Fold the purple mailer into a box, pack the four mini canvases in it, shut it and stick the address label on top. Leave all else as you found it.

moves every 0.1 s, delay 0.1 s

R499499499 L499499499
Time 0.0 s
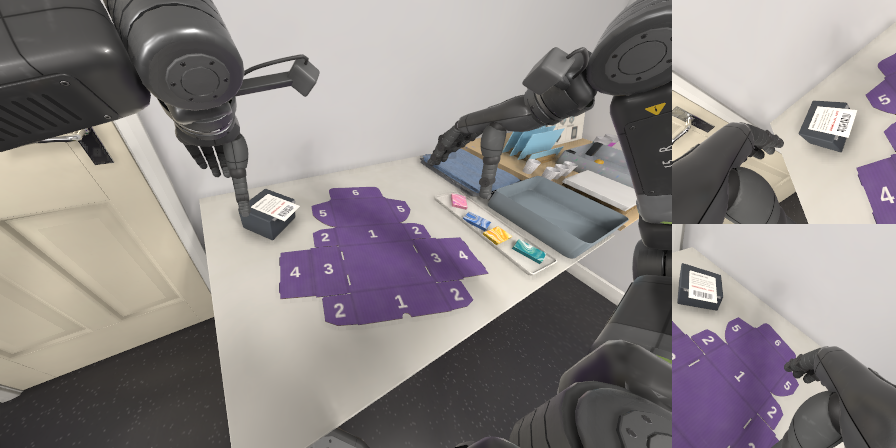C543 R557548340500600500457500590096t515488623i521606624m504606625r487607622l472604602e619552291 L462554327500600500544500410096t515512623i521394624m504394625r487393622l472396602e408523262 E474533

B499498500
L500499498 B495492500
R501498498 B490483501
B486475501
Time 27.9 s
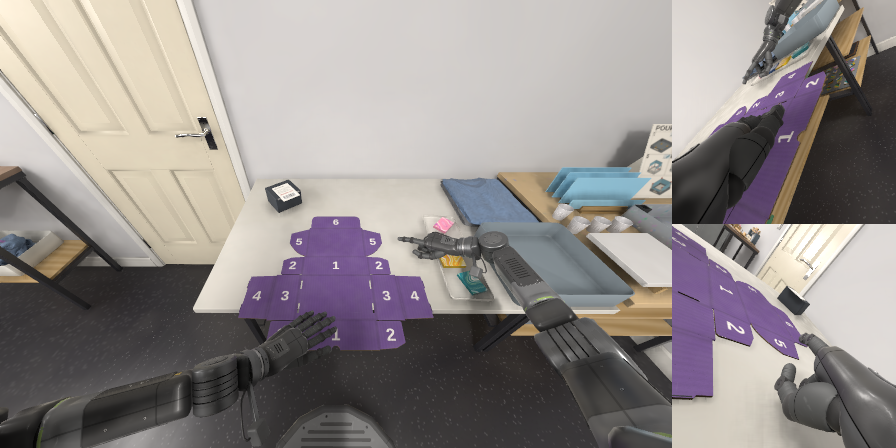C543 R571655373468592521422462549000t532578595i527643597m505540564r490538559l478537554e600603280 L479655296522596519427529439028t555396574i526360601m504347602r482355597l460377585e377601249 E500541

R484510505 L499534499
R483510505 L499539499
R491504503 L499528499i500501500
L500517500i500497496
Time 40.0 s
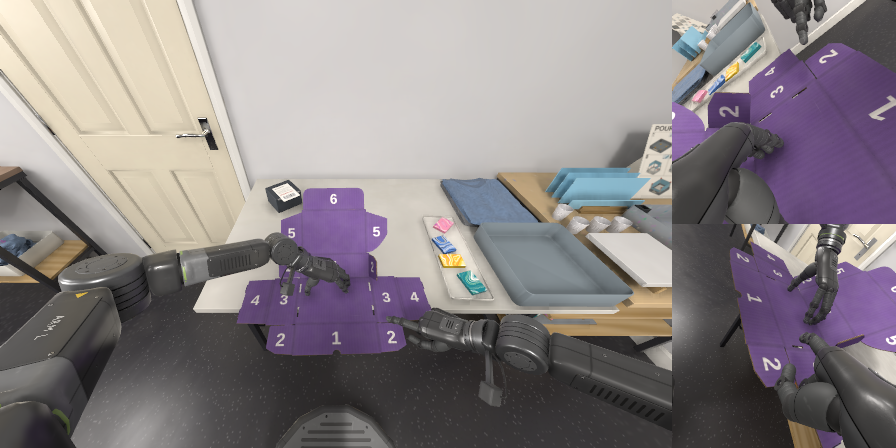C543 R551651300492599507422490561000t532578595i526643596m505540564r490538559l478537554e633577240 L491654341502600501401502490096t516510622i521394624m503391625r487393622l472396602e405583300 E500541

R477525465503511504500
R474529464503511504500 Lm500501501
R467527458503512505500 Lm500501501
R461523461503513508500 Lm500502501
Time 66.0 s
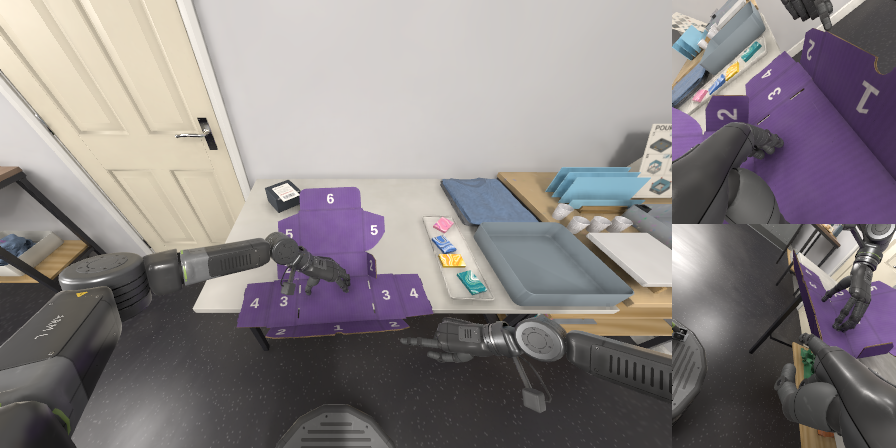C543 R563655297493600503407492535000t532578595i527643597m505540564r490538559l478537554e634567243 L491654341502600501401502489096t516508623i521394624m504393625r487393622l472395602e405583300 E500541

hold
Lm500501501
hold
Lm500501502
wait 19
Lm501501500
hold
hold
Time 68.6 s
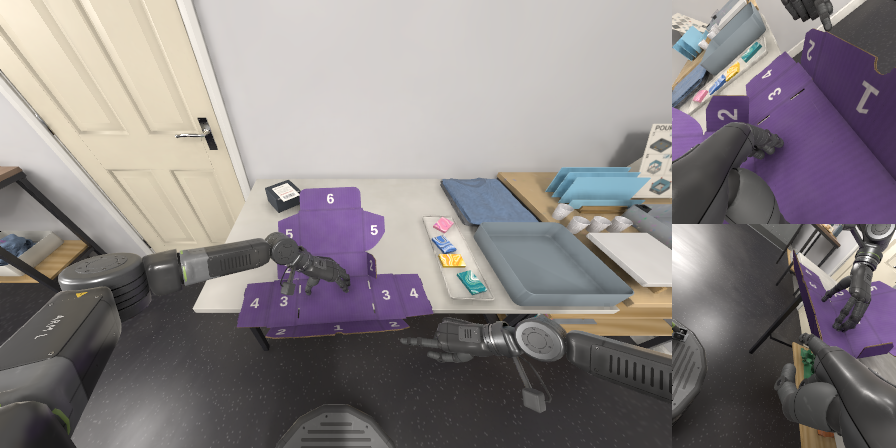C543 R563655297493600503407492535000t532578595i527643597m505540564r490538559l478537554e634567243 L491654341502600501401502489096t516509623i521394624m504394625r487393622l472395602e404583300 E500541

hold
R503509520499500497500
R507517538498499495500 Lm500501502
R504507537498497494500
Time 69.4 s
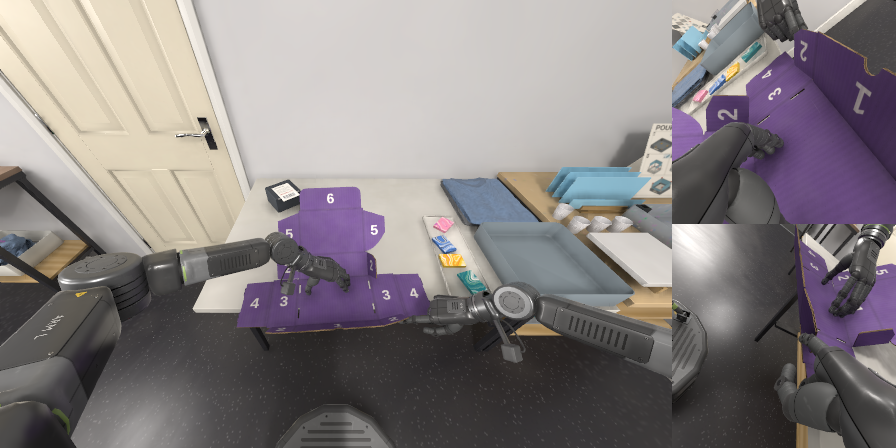C543 R566656312503600500404503529000t532578595i527643598m505540564r490538559l478537554e631573253 L491653341502600501401502490096t516508623i521394624m504394625r487393622l472395602e405583300 E500541

R492481520498493493500i499502498
R485479524498491491500i499502497
R479477526498488489500i498502496
R471479525499486488500i498503495
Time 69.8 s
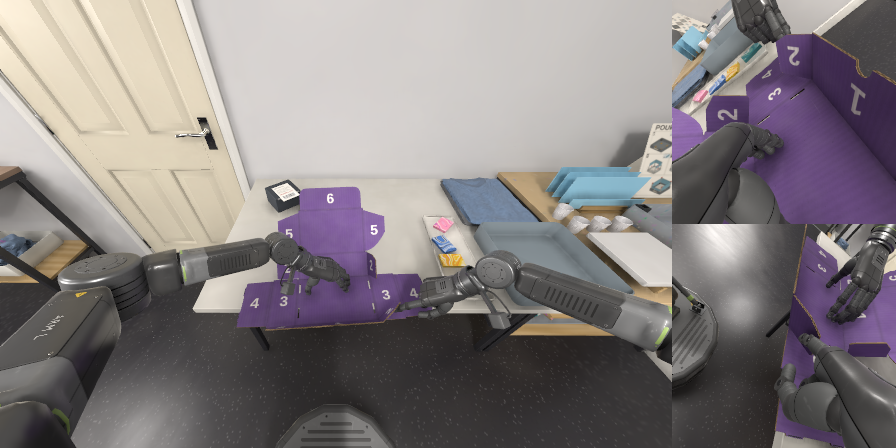C543 R562647321515599498403515517000t532578595i527643598m505540564r490538559l478537554e627575263 L491653341502600501401502490096t516509623i521394624m504394625r487393622l472395602e404583300 E500541

R466485521499484488500
R462493516500481488500i500504496 Lt501500500
R462500512501479489500i501500501
R466504506501480491500i502496506
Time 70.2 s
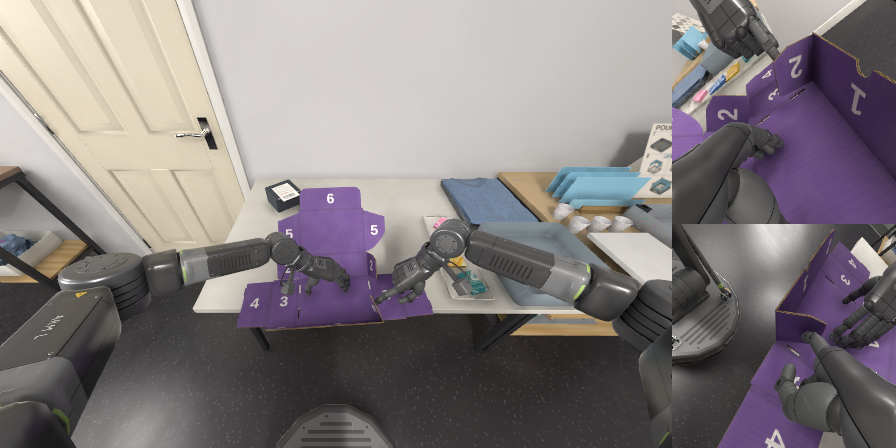C543 R548642330532595504406533491000t532578595i526646594m505540564r490538559l478537554e615578282 L491653341502600501401502490096t516509623i521394624m504394625r487393622l472395602e405583300 E500541

R472505500501482493500i503495506e474501524
R483504497501487495500i503495506
R494503497501495498500i502498503 Lt501500500
R512498499500508503500i501501499
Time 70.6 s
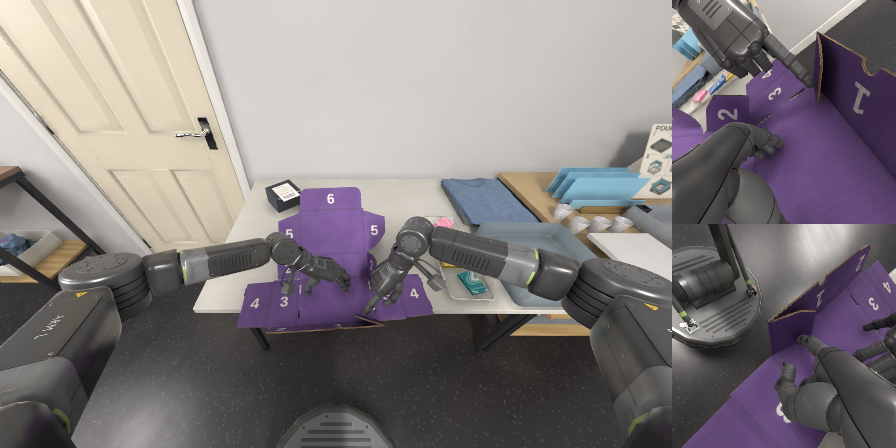C543 R539644331539591513414541471000t532578595i528640601m505540564r490538559l478537554e604579293 L492654341502600501401502490096t516508623i521394624m504393625r487393622l472395602e405583300 E500541

R528493500499519508500i499504495
R541495495499523511500i498505494
R546500488499523512500i497505494
R541506486500520515500i499505494 Lm499501500
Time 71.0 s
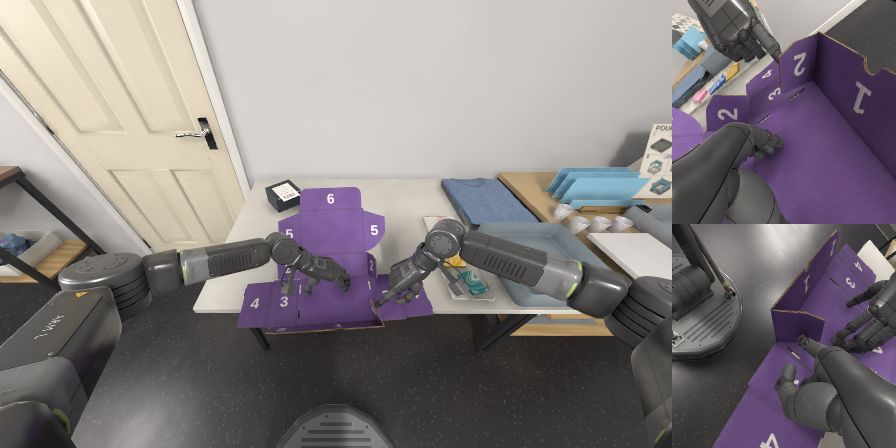C543 R551643329530595503405530495000t532578595i527642599m505540564r490538559l478537554e614578284 L491654341502600501401502490096t516508623i521394624m504393625r487393622l472395602e405583299 E500541

R531512487502516519500i501504495
R522516489504513522500i502502497
R516518491506511523500i501500500
R513520492506511523500i500498502
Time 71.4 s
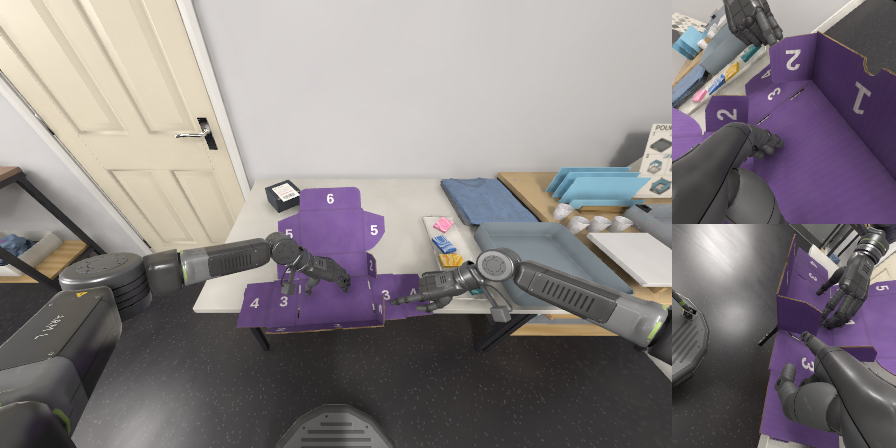C543 R562649323501600502402501518000t532578595i527646594m505540564r490538559l478537554e626576263 L491654341502600501401502490096t516509623i521394624m504394625r487393622l472395602e405583300 E500541

R512520493506511523500i500498503
R513521492506511523500 Lm500501502
R511520491505512522500i500499501
R507519487503515521500i500500499
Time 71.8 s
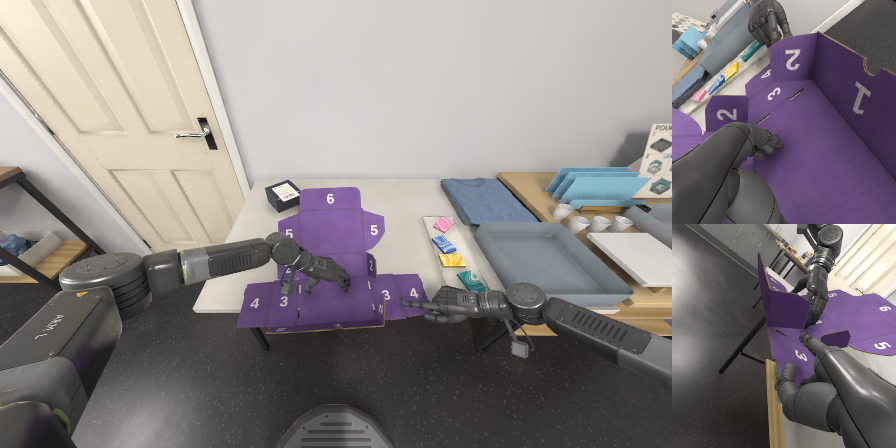C543 R567658321470594513411467533000t532578595i527644597m505540564r490538559l478537554e630580250 L491654341502600501401502490096t516509623i521394624m504394625r487393622l472395602e405583300 E500541

R503517483501516520500i500500499e495524468
R500514480499517516500i500500499e492527461
R497511480497516513500i500500501e489527457
R496510479496516512500e486526455
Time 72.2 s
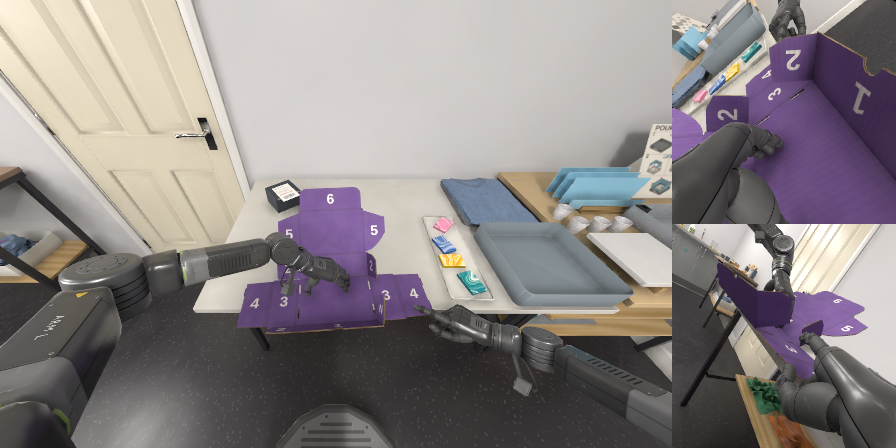C543 R568664314450584523433446551000t532578595i527644596m505540564r490538559l478537554e628590237 L491654341502600501401502490096t516509623i521394624m504394625r487393622l472395602e404583300 E500541

R496511476496518514500e479528450
R497516476495519514500i500499500e471531449
R497526481495518513500i500501498e462536457
R496532490497514510500i500502497e459538473
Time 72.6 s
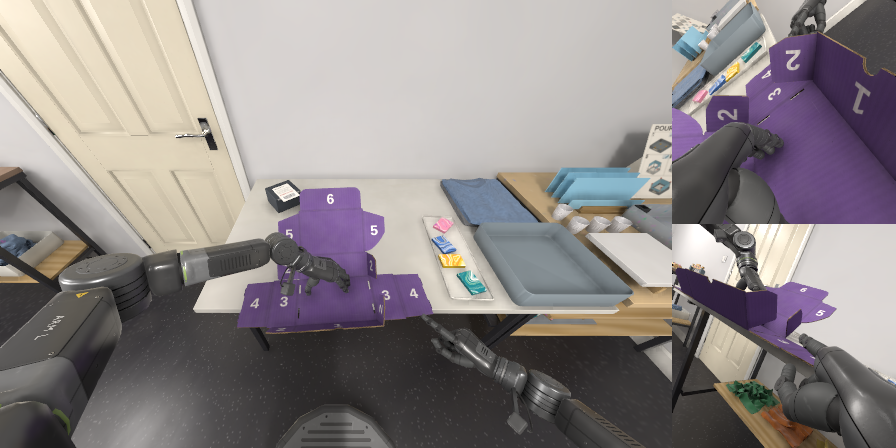C543 R567670305442575532461439569000t532578595i527643598m505540564r490538559l478537554e619602217 L491654341502600501401502490096t516509623i521394624m504393625r487393622l472395602e405583300 E500541

R493528505499507505500i500504495e466533494
R491519518499502501500e475526508
R490508523e484518513 L498507499
R490494520i500501499e492509508
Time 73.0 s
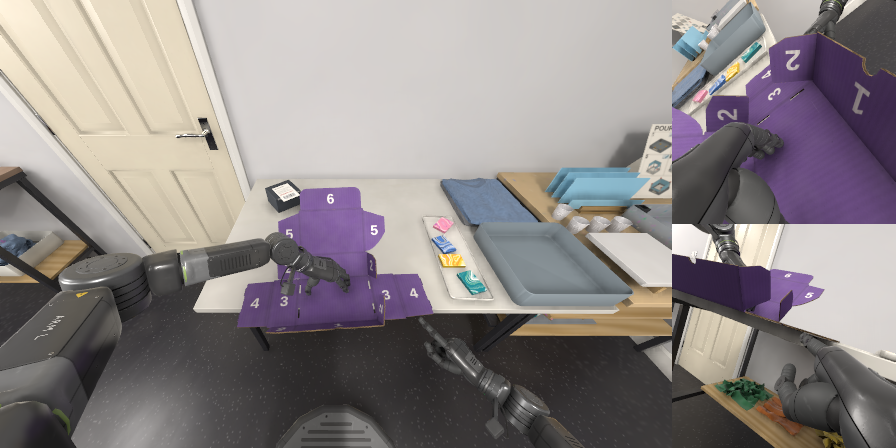C543 R564680308440571537472438574000t532578595i527645595m505540564r490538559l478537554e605616212 L491654341502600501401502490096t516509623i521394624m504393625r487393622l472395602e405583300 E500541

R494476512500499499500e502498497
R497462508500495497500i500501499e513488495
R499457511500489493500i501503495e528478510
R498460517500484490500i502504494
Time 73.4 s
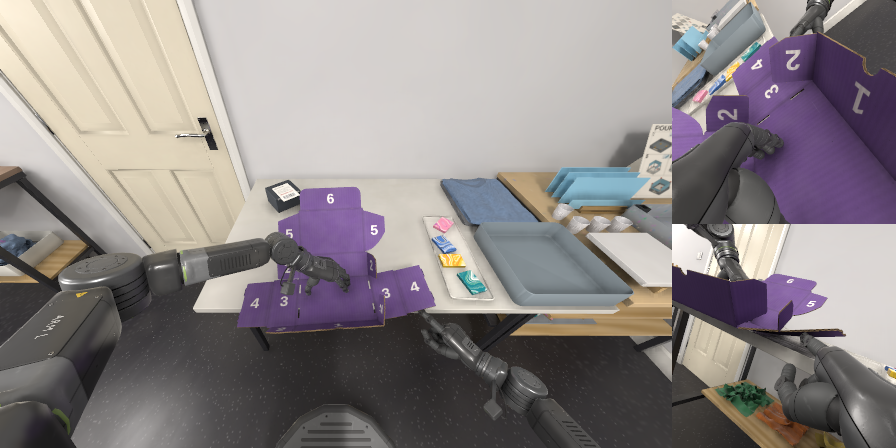C543 R562669313440573533466440572000t532578595i526645595m505540564r490538559l478537554e605616213 L491654341502600501401502490096t516509623i521394624m504393625r487393622l472395602e405583300 E500541

R495464520502482487500i502504494
R491469520505482485500i502504494 Lm501502500
R489471519507482483500i502504494
R485475518507482484500i502504494
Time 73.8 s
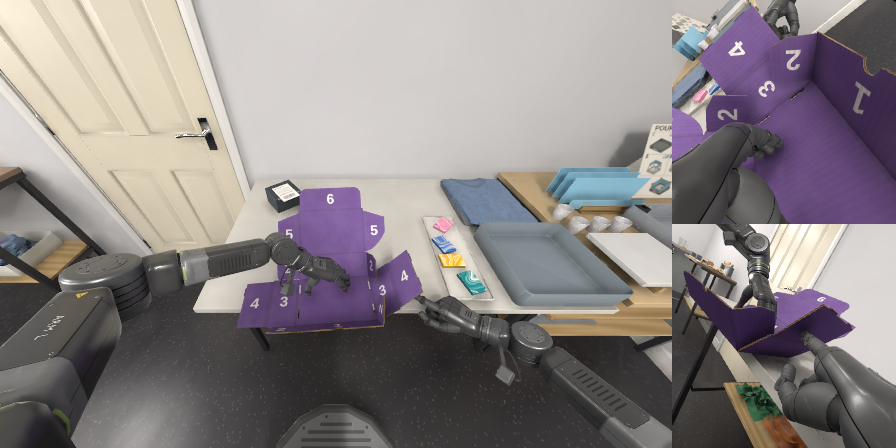C543 R559655320450583523437447557001t532578595i528647592m505540564r490538559l478537554e619604226 L491654341502600501401502490096t517509623i521394624m504393625r487393622l472395602e404583300 E500541

R477478517504481485500i501504494 Lt500499500
R469481516500481484500i500502496
R463485514496483483500i498500501 Lm500502502
R462489512495486483500i497498504
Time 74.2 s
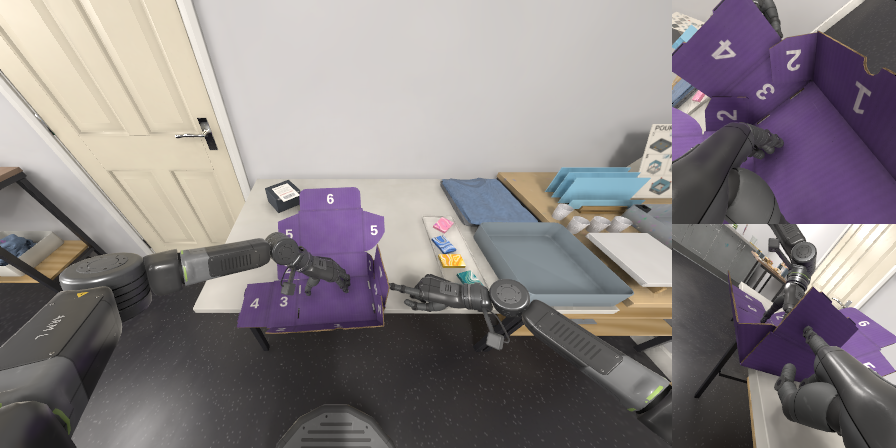C543 R550647326466593514414463534003t532578595i528650587m505540564r490538559l478537554e622598244 L491654341502600501401502489096t517509622i521394624m504393624r487393622l472395602e405583300 E500541

R467495508495491483500i497497505
R475498505496495486500i497494509 Lt499499500
R487500503498498492500
Ri497494507
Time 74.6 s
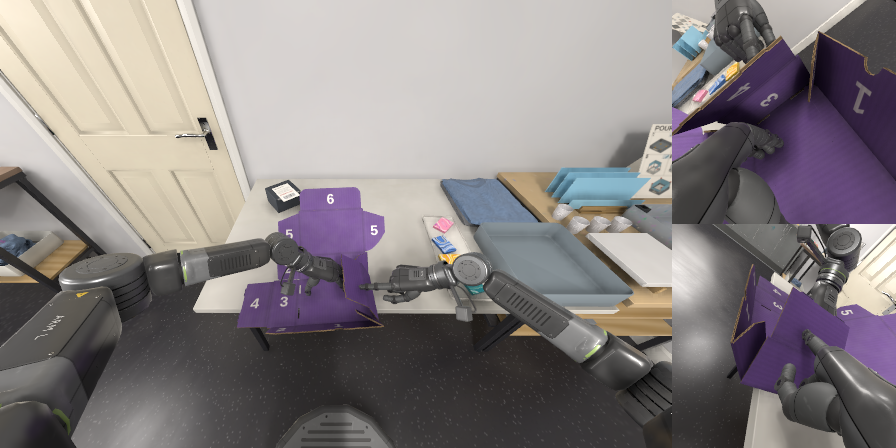C543 R538645329484599505404484524001t532578595i527647592m505540564r490538559l478537554e617599262 L491654341502600501401502490096t517509622i521394624m504393625r487393622l472395602e405583300 E500541

Ri498496505
hold
Ri497493508 Lm500503502
hold
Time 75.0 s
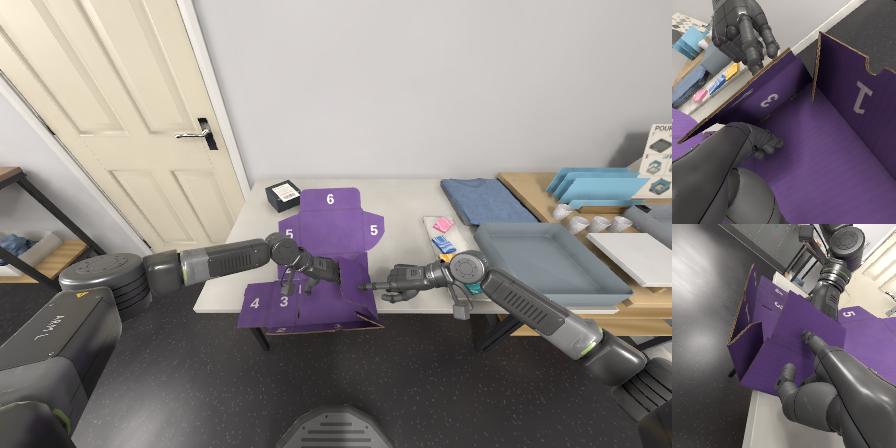C543 R538645329485599505404484524001t532578595i527646593m505540564r490538559l478537554e616599263 L491654341502600501401502489096t517509622i521394624m504393625r487393622l472395602e405583300 E500541

R504503500500502501500i497492509 Lt499499500
R519503497502505509500i497491510
R535504493504508517500i498490510
R543507486505512519500i501494506 Lm500504501
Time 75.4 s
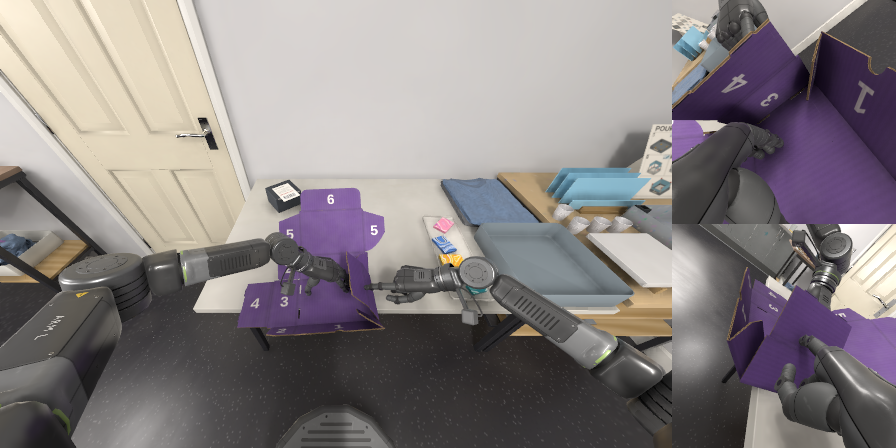C543 R543645328476597507407475527000t532578595i524639601m505540564r490538559l478537554e618598259 L492654341503600501401503490096t517509622i521394624m504393626r487393622l472395602e405583300 E500541

R544510479504514517500i503501498 Lt498499500
R541512467502509513500i506509491
R535508457500502509500i503508491e513482456
R525494453499495505500i500505495e516469467
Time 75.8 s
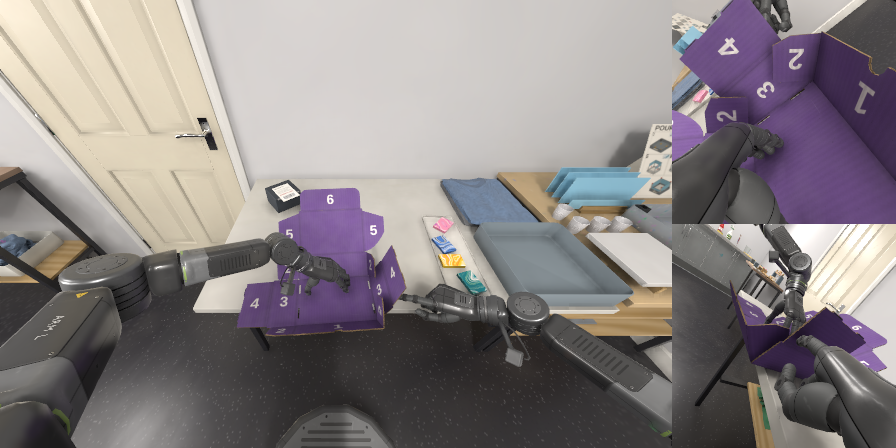C543 R558649317456588516420453537000t532578595i528642599m505540564r490538559l478537554e625595238 L491654341502600501401503489096t516509622i521394624m504394625r487393622l472395602e404583300 E500541

R511478457499492501500i498500499e517460479
R490464477500496498500e516456495
R472456497501501497500e513460509 L497501498
R464453509501504497500e509466519 L495479496498499503500
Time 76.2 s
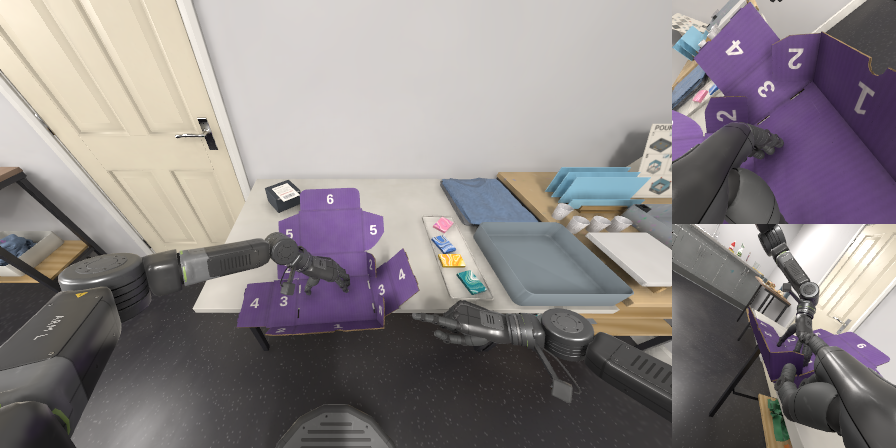C543 R559638303454588513418453532000t532578595i527643597m505540564r490538559l478537554e632580228 L491654341502600501401502489096t515508622i521394624m503394625r487393622l472395602e404583300 E500541

R463455512501505497500e505477520 L492455495499497502500t500503501
R465459512501504496500e500499516 L488445496500497501500t500504501m500499499
R466463513501503496500e495518518 L485450494500497501500m500497499
R467474517500499494500e485544528 L475465497
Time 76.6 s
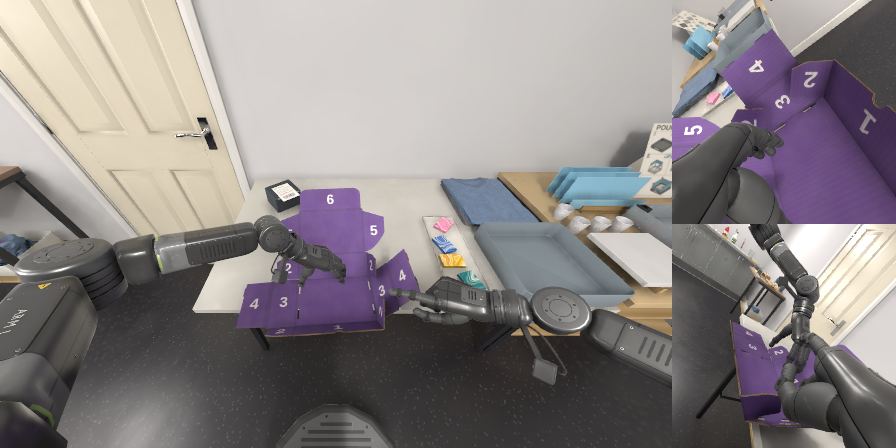C543 R545620307460590516417457536000t532578595i527643597m505540564r490538559l478537554e634571235 L487637338500600500401500486096t515512623i521394624m504396626r487393622l472395602e399574299 E500541

R466486525498493489500e471566546 L462483501499498500500
R466496532497490486500e456565563 L451496503499498500500
R464501537497486484500e449545575 L443500504499498500500
R463506537496484483500 L438501504
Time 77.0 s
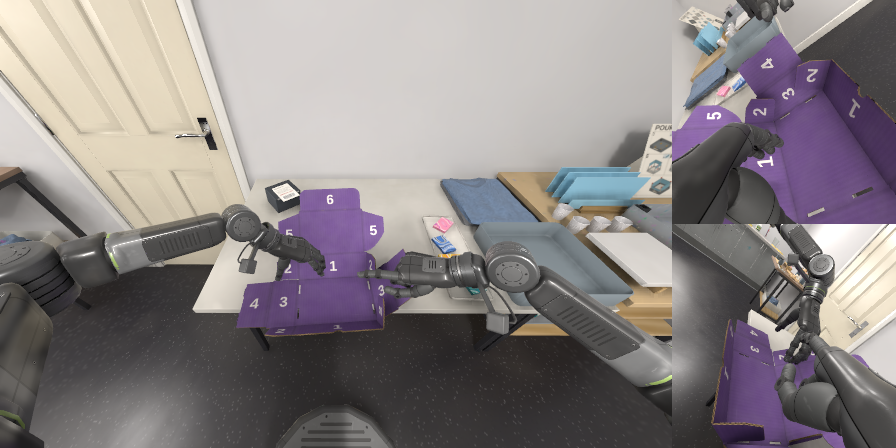C543 R531616318474596510408472527000t532578595i527643596m505540564r490538559l478537554e622594254 L470630339500600500401500483096t515512623i521394624m504394626r487393622l472395602e388569292 E500541

R463510537496483482500 L437501503500498500500
R464516534497484483500 L439503504500498500500
R469529528498488489500 L443509513500498500500e487500482
R477537520499494495500 L450518521500498501500e498504496
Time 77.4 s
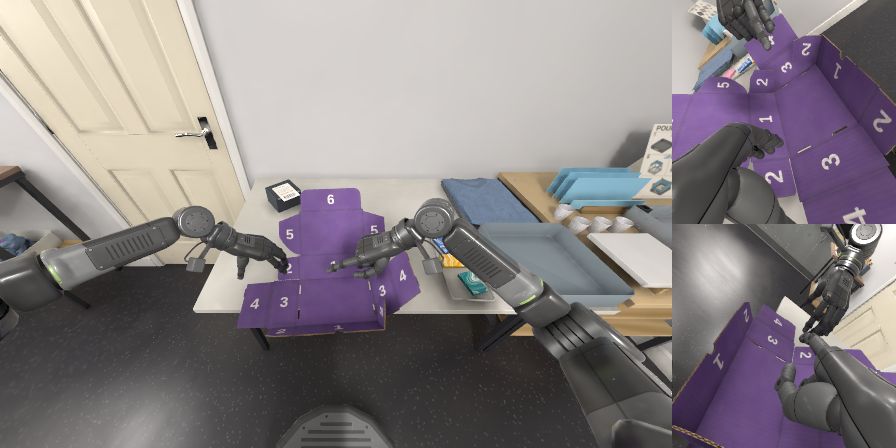C543 R517623333497600500400497505000t532578595i527643596m505540564r490538559l478537554e600599284 L445631341500600500402500480096t515512623i521394624m504394626r487393622l472395602e377568279 E500541

R490526510 L458525530e508510508
R499509502501500500500 L464530535500499501500
L466531537500498501500
L469528533
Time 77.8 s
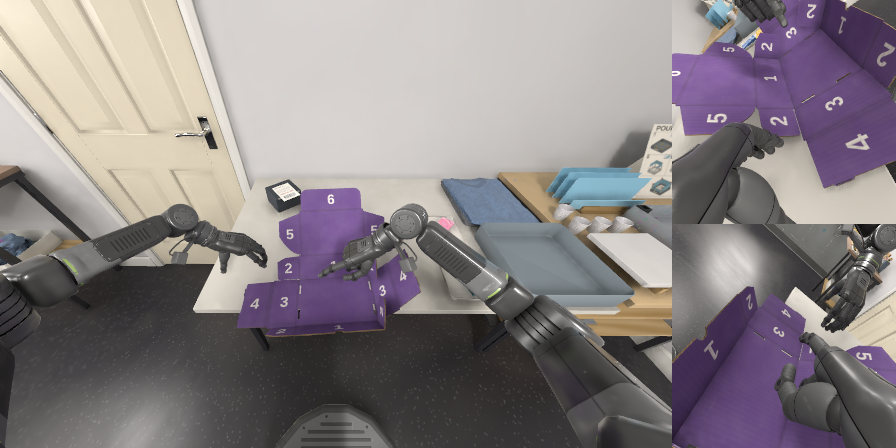C543 R512632337500600500400500501000t532578595i527643596m505540564r490538559l478537554e591601289 L426643354500600499403500478096t515512623i521394624m504394626r487393622l472395602e379572281 E500541

L481517520
L494505507
hold
hold
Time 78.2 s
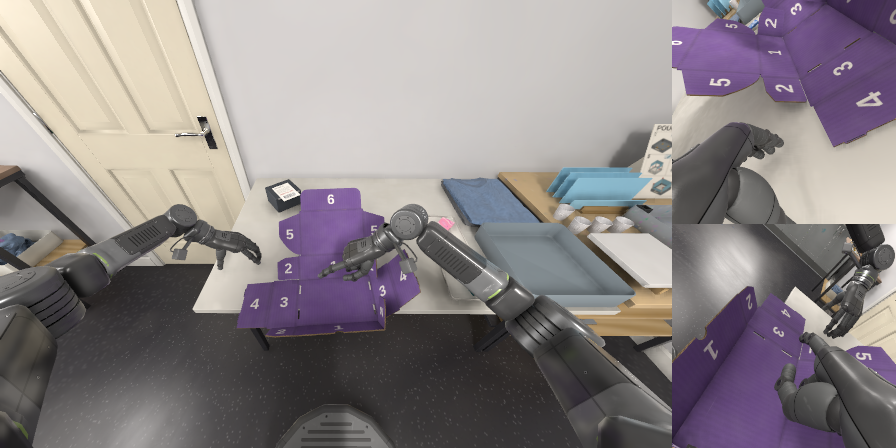C543 R512632337500600500400500502000t532578595i527643596m505540564r490538559l478537554e591601288 L419649362500600499403499477096t515512623i521394624m504394626r487393622l472395602e387577287 E500541

L500499499500499501500
hold
R502499499
hold
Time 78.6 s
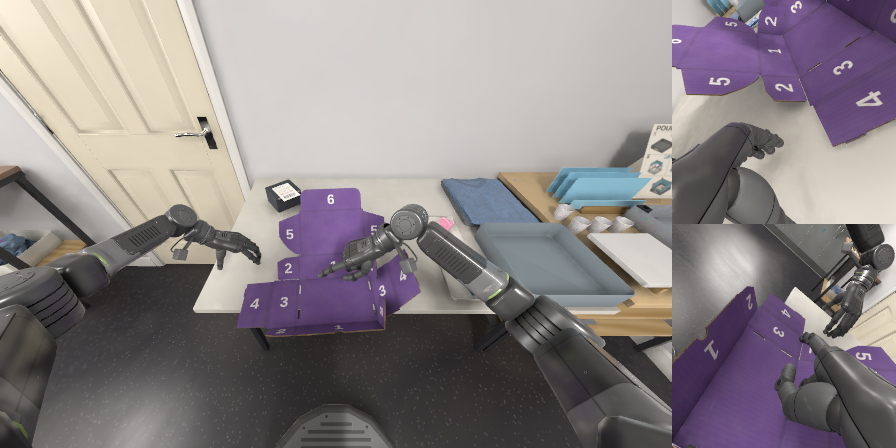C543 R512632337500600500400500502000t532578595i527643596m505540564r490538559l478537554e591601289 L419649362499600499403499476096t515512623i521394624m504394626r487393622l472395602e387577287 E500541

hold
L501498499
Rt500498503i500498503m500499501
Rt499483517i499491510m500498514
Rt494456530i498477521m500513544r500500502l500501501
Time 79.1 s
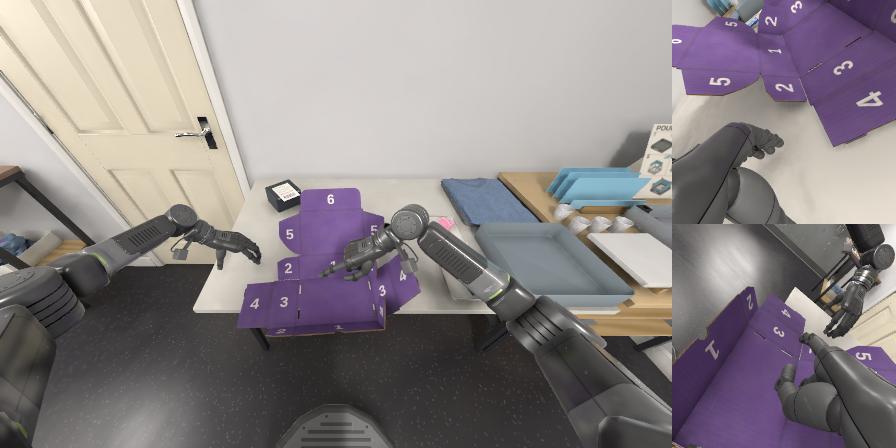C543 R513632337500600500400500502000t532577596i527642598m505540565r490538559l478537554e592601288 L419649362499600499403499476096t515512623i521394624m504394626r487393622l472395602e387577287 E500541

Rt489431527i497468523m500547557r500502505l501500501
Rt487434515i498476516m501559545r500501504l501501504
R501499499t487449500i499483509m501549519r500501503
Rt492472496m501527502r500500502
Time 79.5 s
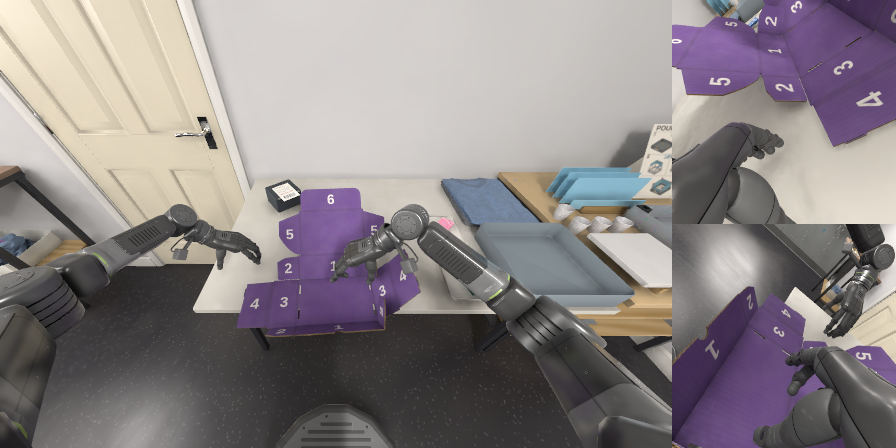C543 R513632337500600500400500502077t521507627i524612622m506586625r490539563l479538557e592601288 L419649362499600499403499476096t515512623i521394624m504394626r487393622l472395602e387577287 E500541

Rm500514499
Rr500501501l500501501
Rr500501501
Rm500501500l500501501
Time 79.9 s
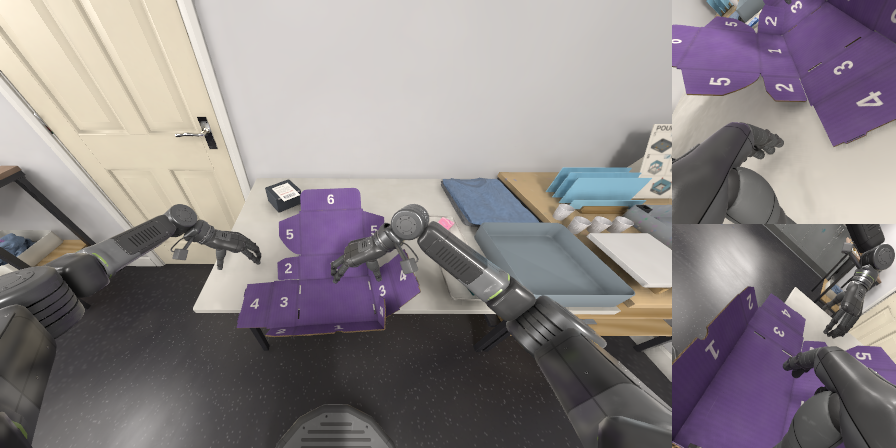C543 R513632337500600500400500502096t515488623i524606624m506606625r490539565l479539559e592601288 L419649362499600499403499476096t515512623i521394624m504394626r487393622l472395602e387577287 E500541

Rr500501501 Lt504498501i500498499
Lt531479502i501489495m500493499r500498499
Lt556449491i503479489m500477494r499488495l498497498
Lt555422471i505468477m500463484r497480491l494491493
Lt521411454i504477482m500467483r496468480l491485487
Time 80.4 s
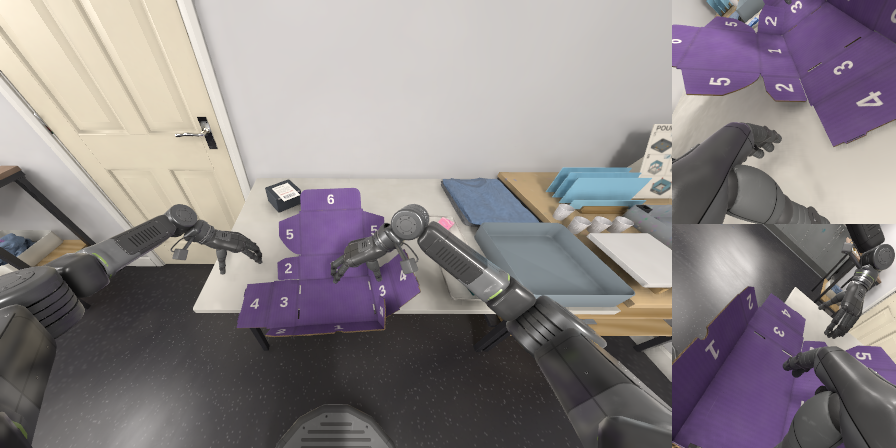C543 R513632337500600500400500502096t515488623i524606624m506606625r490540566l479539559e592601288 L419649362499600499403499476094t545493625i522383619m504385624r487390620l471395602e387577287 E500541

Lt490431460i502487488m500476483r497479486l491485486
Li501494493r498488491
Lt488487493m501498497r499494494l497498498
Lt492500503i502502501m501523516r499503502l499501501
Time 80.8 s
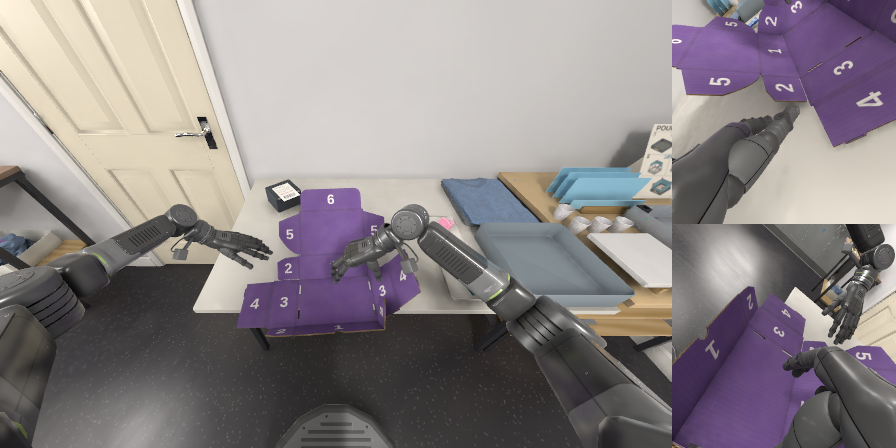C543 R513632337500600500400500502096t515488623i524606624m506606625r490540566l479539559e592601288 L419649362499600499403499476032t565402577i526363604m504349604r483361603l461378587e387577287 E500541

Lt491509511i503510508m501573520r502546519l502522515
Lt484515515i503522515m501604484r506594501l510564513
Lt475516514i502518511m501584446r507594460l516581481
Lt475510508i501511506m501540446r505556438l513560453
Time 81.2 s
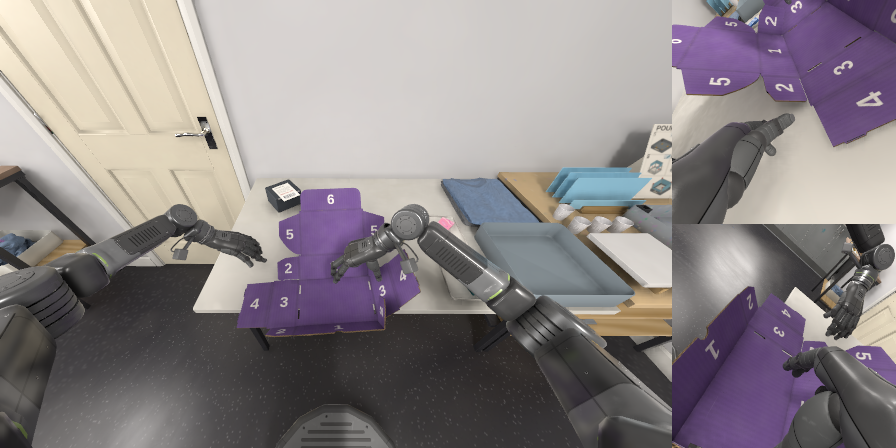C543 R513632337500600500400500502096t515488623i524606624m506606625r490540566l479539559e592601288 L419649362499600499403499476000t557410587i528376615m505421623r486407621l464404603e387577287 E500541

Lt484505501i500504501l509523458
Li500502500m500501493l504501481
Lm500499494r500499496l501499494
Lt500500497m500499495l500499496
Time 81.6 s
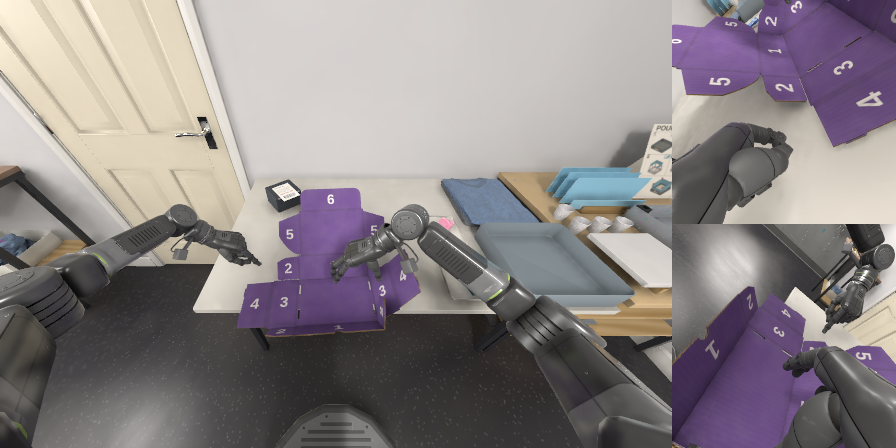C543 R513632337500600500400500502096t515488623i524606624m506606625r490540566l479539559e592601288 L419649362499600499403499476000t532418596i528392623m506461569r491463559l478464559e387577287 E500541

Lt500501499i501497498l500500498
Lt500501500i494492497l500499499
Li495493497
Li497493497
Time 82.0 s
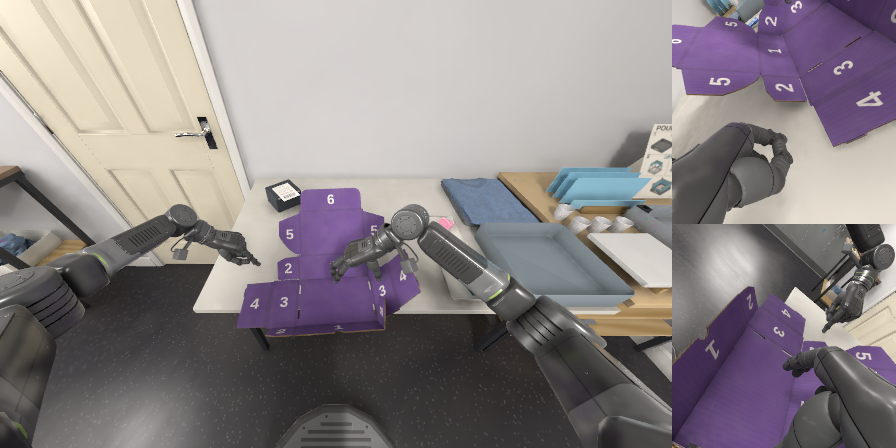C543 R513632337500600500400500502096t515488623i524606624m506606625r490540566l479539559e592601288 L419649362499600499403499476000t533420595i527393624m506460564r490462558l478463555e387577287 E500541

Li500493497
Li501493497
Li501494496
Li501494496
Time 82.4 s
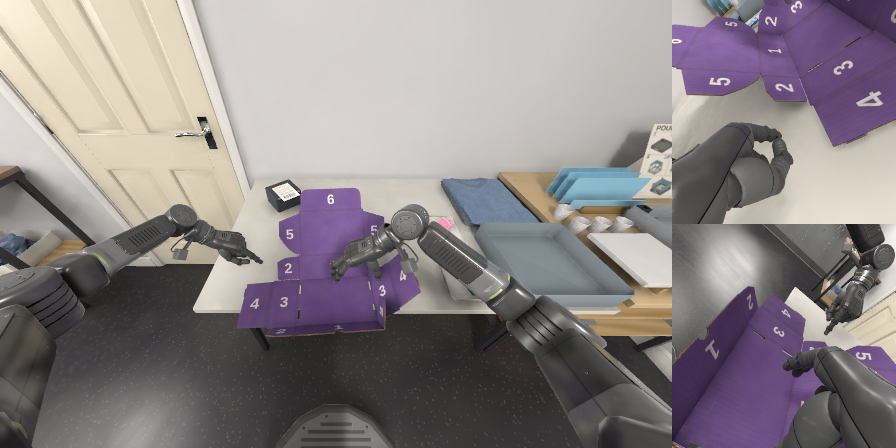C543 R513632337500600500400500502096t515488623i524606624m506606625r490540566l479539559e592601288 L419649362499600499403499476000t533421595i524384620m506460564r490462558l478462555e387577287 E500541

Li501494496
hold
Li500494496
Li500494496
Li500494496
Li501494496
Li501494496
Li501494496
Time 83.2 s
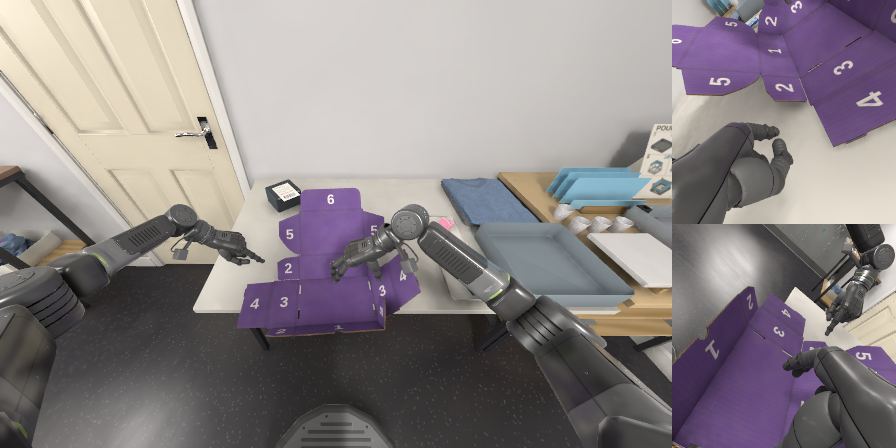C543 R513632337500600500400500502096t515488623i524606624m506606625r490540566l479539559e592601288 L419649362499600499403499476000t533421595i524379617m506460564r490462558l478462555e387577287 E500541

L501498500i500494496
L502498500i500494496
Li500494495
Li501494495
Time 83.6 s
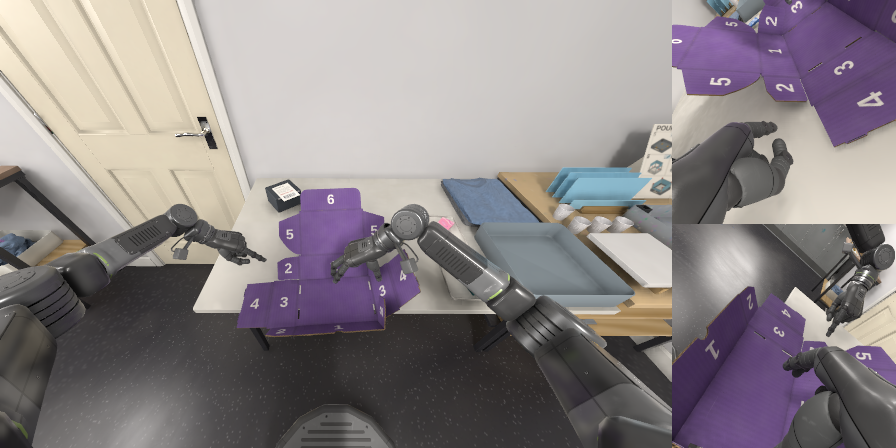C543 R513632337500600500400500502096t515488623i524606624m506606625r490540566l479539559e592601288 L419649362499600499403499476000t533421595i525372612m506460564r490462558l478462555e387577287 E500541

Li501494495
hold
Li501495495
Li501495495
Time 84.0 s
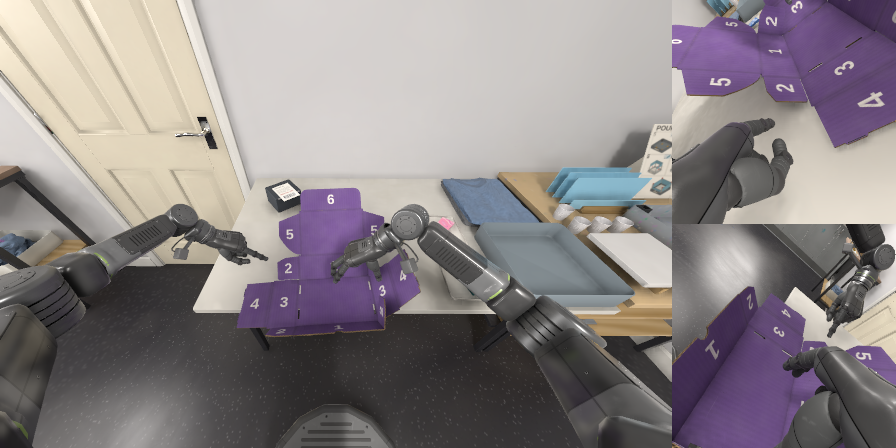C543 R513632337500600500400500502096t515488623i524606624m506606625r490540566l479539559e592601288 L420649362499600499403499476000t533421595i526367608m506460564r490462558l478462555e387577287 E500541

Li500495495
hold
Li500495495
Li501495494
Li501495494
